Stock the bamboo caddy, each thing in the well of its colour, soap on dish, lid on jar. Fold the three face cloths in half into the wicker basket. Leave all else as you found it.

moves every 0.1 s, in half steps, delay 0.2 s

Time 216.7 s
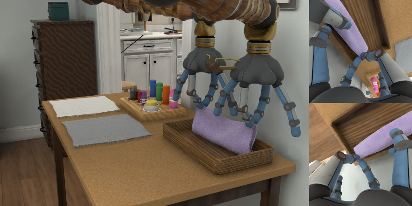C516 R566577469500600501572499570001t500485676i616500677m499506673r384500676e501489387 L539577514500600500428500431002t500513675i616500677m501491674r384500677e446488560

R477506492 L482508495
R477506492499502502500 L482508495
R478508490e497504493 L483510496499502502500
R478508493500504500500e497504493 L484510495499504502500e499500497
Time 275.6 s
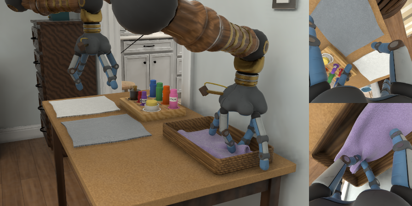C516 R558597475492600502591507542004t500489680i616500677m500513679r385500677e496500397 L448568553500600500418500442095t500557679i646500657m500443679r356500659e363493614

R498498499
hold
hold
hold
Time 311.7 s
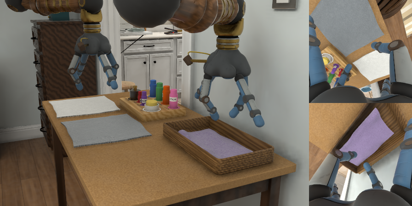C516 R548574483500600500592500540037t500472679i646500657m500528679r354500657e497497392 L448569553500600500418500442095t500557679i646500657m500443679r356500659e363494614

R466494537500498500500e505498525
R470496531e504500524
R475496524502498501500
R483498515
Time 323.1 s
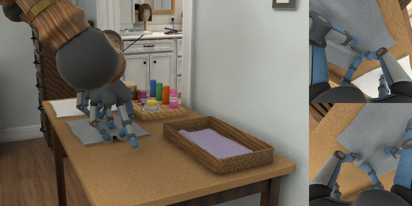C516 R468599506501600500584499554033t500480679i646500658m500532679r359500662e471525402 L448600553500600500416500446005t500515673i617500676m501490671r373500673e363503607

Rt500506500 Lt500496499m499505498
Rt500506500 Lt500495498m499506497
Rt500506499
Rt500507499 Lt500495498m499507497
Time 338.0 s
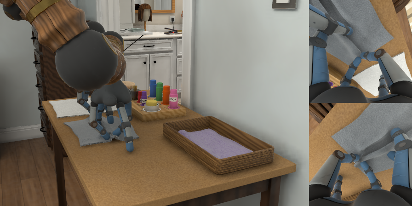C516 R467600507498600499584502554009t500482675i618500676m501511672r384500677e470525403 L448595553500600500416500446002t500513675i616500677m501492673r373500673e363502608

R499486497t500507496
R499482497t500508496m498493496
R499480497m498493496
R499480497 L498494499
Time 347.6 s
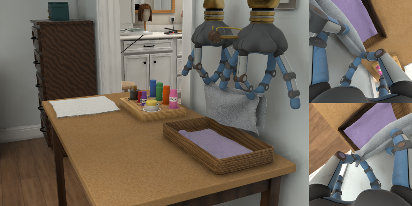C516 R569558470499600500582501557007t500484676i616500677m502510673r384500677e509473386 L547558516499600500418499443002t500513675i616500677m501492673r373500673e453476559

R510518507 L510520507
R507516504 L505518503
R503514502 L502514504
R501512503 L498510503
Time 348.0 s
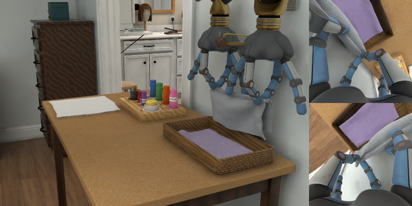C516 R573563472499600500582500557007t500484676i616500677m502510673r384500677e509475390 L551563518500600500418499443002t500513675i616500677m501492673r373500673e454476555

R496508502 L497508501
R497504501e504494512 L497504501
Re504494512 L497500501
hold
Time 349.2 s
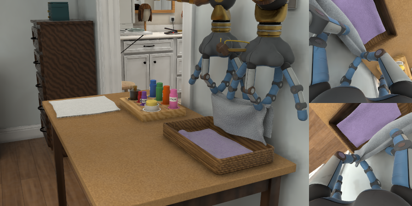C516 R573566472500600500582500557007t500484676i616500677m502510673r384500677e509475391 L552566519500600500418500443002t500513675i616500677m501492673r373500673e454477554

hold
hold
hold
hold
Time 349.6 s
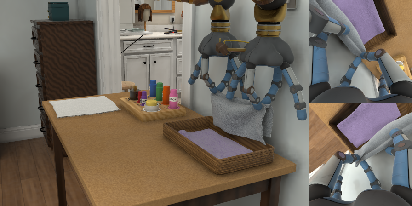C516 R573566472500600500582500557007t500484676i616500677m502510673r384500677e509475391 L552566519500600500418500443002t500513675i616500677m501492673r373500673e454477554

hold
hold
hold
hold
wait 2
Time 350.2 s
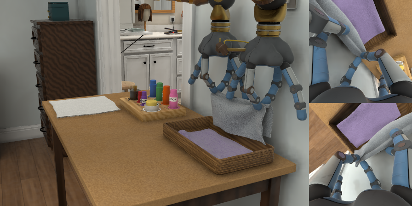C516 R573566472500600500582500557007t500484676i616500677m502510673r384500677e509475391 L552566519500600500418500443002t500513675i616500677m501492673r373500673e454477554

R497498501
R497500501 L494500501
R496502499 L493502500
R493504500 L493506500
R491506499 L493508500
R492510497 L491510499
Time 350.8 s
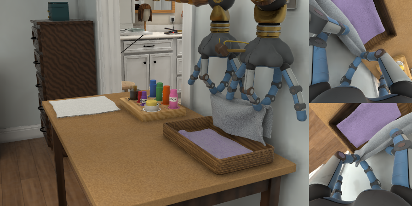C516 R573567472500600500582500557007t500484676i616500677m502510673r384500677e509476391 L551567519500600500418500443002t500513675i616500677m501492673r373500673e453478554

R492512497 L489512498
R491512499 L489512498
R491512499 L491512499
R492512497 L491514499
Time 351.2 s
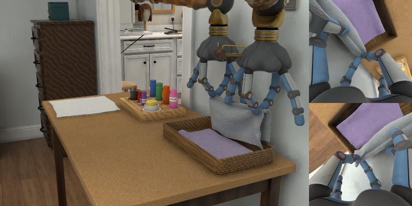C516 R572570472500600500582500557007t500484676i616500677m502510673r384500677e508477391 L550570518500600500418500443002t500513675i616500677m501492673r373500673e453480554

R494512498 L491514499
R493512500 L493512500
R493514500 L493512500
R494514498 L491514499
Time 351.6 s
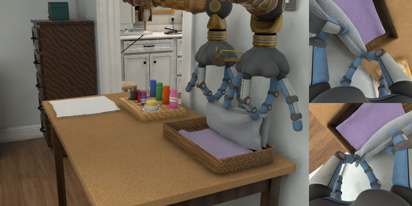C516 R571573471500600500582500557007t500484676i616500677m502510673r384500677e507479391 L549573518500600500418500443002t500513675i616500677m501492673r373500673e452481553

R494512498 L491514499
R494512498 L493514500
R492512497 L491512499
R491512499 L492512497
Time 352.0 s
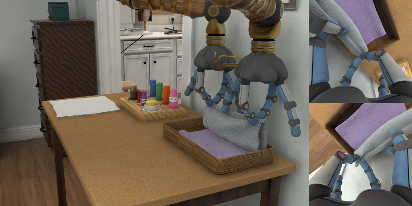C516 R570577471500600500582500557007t500484676i616500677m502510673r384500677e506481391 L548577518500600500418500443002t500513675i616500677m501492673r373500673e451483553

R491512499 L491510499
R491510499 L489510498
R492508497e503500509 L491508499
R494506498 L494506498e508494488
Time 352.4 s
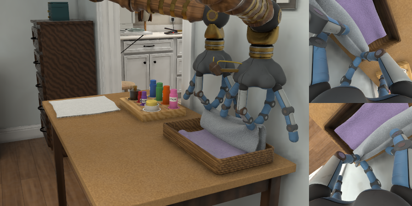C516 R569580471500600500582500557006t500484676i616500677m502510673r384500677e505483391 L547580517500600500418500443002t500513675i616500677m501492673r373500673e451485552

R496502499 L494502498
L494500501
hold
hold
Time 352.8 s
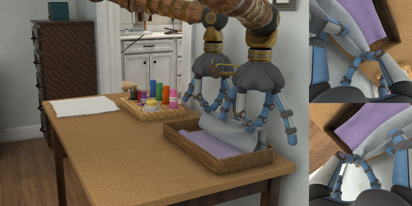C516 R568581470500600500582500557006t500484676i616500677m502510673r384500677e505483390 L546581516500600500418500443002t500513675i616500677m501492673r373500673e451485553

hold
R496498499
R494498498 L493498500
R491498499 L491496499
R489496498 L489496498
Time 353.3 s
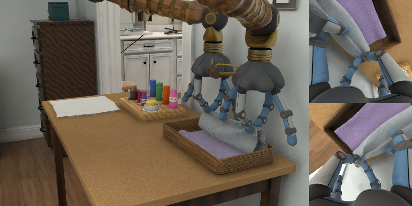C516 R568581470500600500582500557006t500484676i616500677m502510673r384500677e505483390 L546581516500600500418500443002t500513675i616500677m501492673r373500673e451485553

R486496496 L486498496
R484498495 L482498495
R481498492 L480498494
R479498491 L479498491
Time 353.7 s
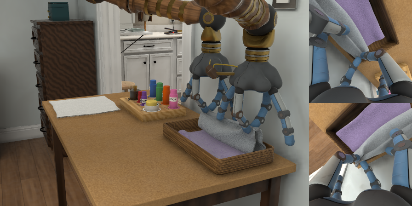C516 R566581469500600500582500557006t500484676i616500677m502510673r384500677e504484388 L544581516500600500418500443002t500513675i616500677m501492673r373500673e449486555

R479498491 L478500493
R479500491 L478500493
R478500493 L478500493
R478502493 L478502493
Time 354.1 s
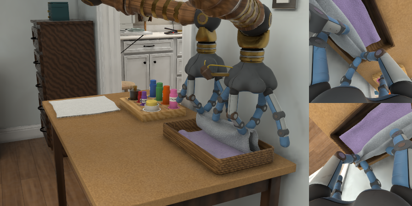C516 R562581467500600500582500557006t500484676i616500677m502510673r384500677e503485383 L540581514500600500418500443002t500513675i616500677m501492673r373500673e447488558

R481504492499500502500 L478504493
R480506494 L479506491
R480506494e498502496 L481506492
R481508492e496502495 L480508494
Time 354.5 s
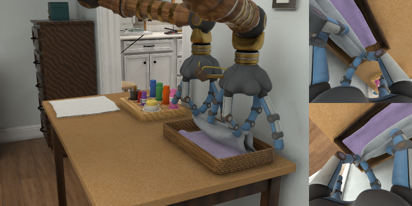C516 R558582465500600500582500557006t500484676i616500677m502510673r384500677e501486381 L536582512500600500418500443002t500513675i616500677m501492673r373500673e445490560

R483508493e495506497 L482510495
R483510493e494508498 L482510495
R483512493 L483512493
R484512495 L484512495
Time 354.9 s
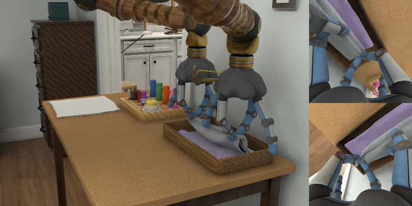C516 R554585464500600500582500557006t500484676i616500677m502510673r384500677e500487378 L532585510500600500418500443002t500513675i616500677m501492673r373500673e443493561

R486512496 L484514495
R486512496 L486512496
R486512496 L488512497
R488510497 L489510498e503500495
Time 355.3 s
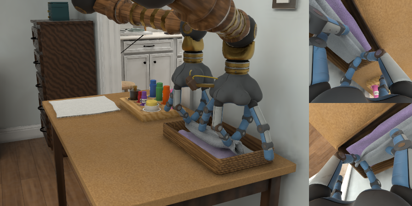C516 R551588462499600500582500557006t500484676i616500677m502510673r384500677e498489377 L530588509500600500418500443002t500513675i616500677m501492673r373500673e441495560

R491508499 L489508498
R494506498 L491506499
R496502499 L493504500
R496500499
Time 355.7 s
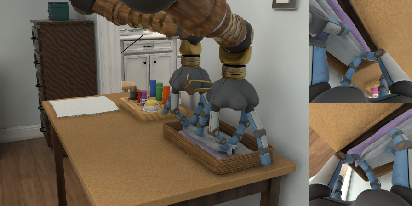C516 R550591462499600500582500557006t500484676i616500677m502510673r384500677e497491376 L528590508500600500418500443002t500513675i616500677m501492673r373500673e440496561

hold
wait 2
L497500501r497500498
R497498501t500504497i505500498m498495497r495500498 Lt500498498i505500498m499503497r495500496
Rt500495500i518500490m498508502r482500490 Lt500508502i518500490m499491503r490500493
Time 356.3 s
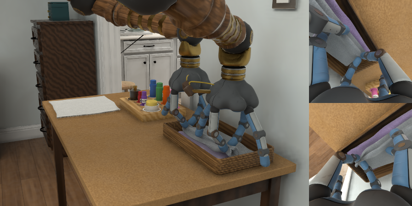C516 R550591462499600500582501557006t500484676i616500677m502510673r384500677e497491376 L528591508500600500418500443002t500513675i616500677m501492673r373500672e440496561

Rt500487502i519500489m498518505r480500488 Lt500516504i524500486m499480506r483500487
R497498501t500486503i521500487m499520506r484500490 Lt500517504i521500486m499478506
Rt500489503i516500488m500516505r485500489 Li516500488m500484504r490500492
Rm500507502r489500492 Lr495500496
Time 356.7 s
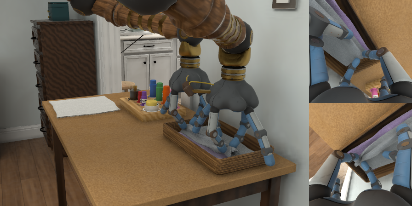C516 R550591462499600500582501557031t500474678i635500666m500524677r366500667e497491376 L528591508500600500418500443030t500526678i637500665m500477677r360500663e440496561

Rt500499500r491500493 Lr496500496
hold
R497498501i501500499
Lr495500496
R497500501 L497500501
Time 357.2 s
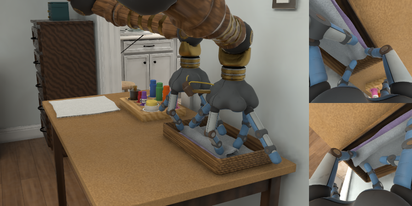C516 R550591462499600500582501557042t500469679i645500658m500531679r354500657e497491376 L528591508500600500418500443042t500531679i646500658m500469679r358500661e440496561

Lr496500496
Lr499500499
hold
R497498501 L496500502
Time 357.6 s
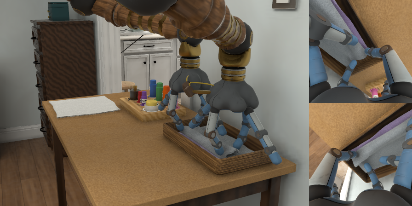C516 R550591462499600500582501557042t500469679i646500658m500531679r354500657e497491376 L528591508500600500418500443042t500531679i646500658m500469679r353500657e440496560

hold
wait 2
L497496501
hold
R497496501
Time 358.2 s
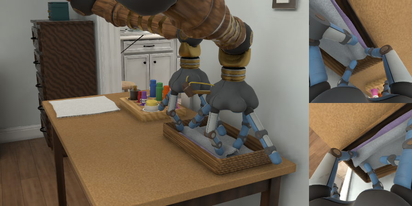C516 R550591462499600500582501557042t500469679i646500658m500531679r354500657e497491376 L528591508500600500418500443042t500531679i646500658m500469679r354500657e440496560

L497496501
R497494501 L497494501
R497490501 L497490501
R496482499 L496482499
R496472499 L494474498
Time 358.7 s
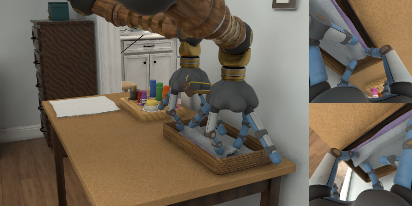C516 R550591462499600500582501557042t500469679i646500658m500531679r354500657e497491376 L528591508500600500418500443042t500531679i646500658m500469679r354500657e440496561

R494466498e509480494 L491468499
R489462498e507482493 L488464500
R485462497500500500500e504488491 L487464498
R482464498e502490489 L482464498
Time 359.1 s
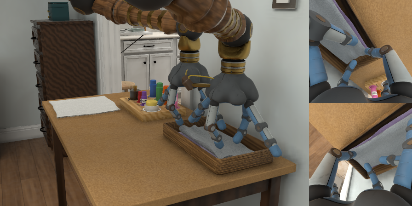C516 R549585461500600500582500557042t500469679i646500657m500531679r354500657e498488373 L527585508500600500418500443042t500531679i646500658m500469679r354500657e440494564

R479466498e501490491 L479464498
R478466497e501490491 L478466497
R476468496e502490489 L476470496
R476468496 L475470498
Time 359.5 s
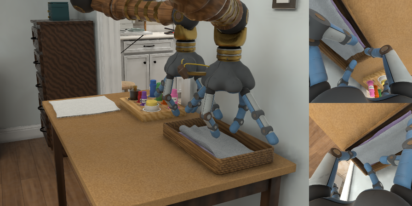C516 R545577461500600500582500557042t500469679i646500657m500531679r354500657e497485369 L524577507501600500418501443042t500531679i646500658m500469679r354500657e438493568

R478470497 L478470497
R479472498 L479472498e502488508
R484480499 L485480497
R491488499 L489488498
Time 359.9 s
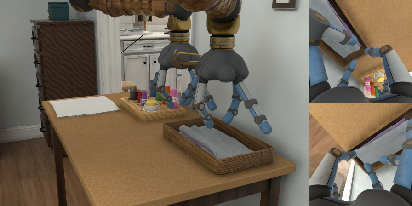C516 R541571460500600500582500557042t500469679i646500657m500531679r354500657e497484366 L519571506501600500418501443042t500531679i646500658m500469679r354500657e437492572

R493494500
hold
hold
Rt500498500m500502499 L496498502t500502500m500498500
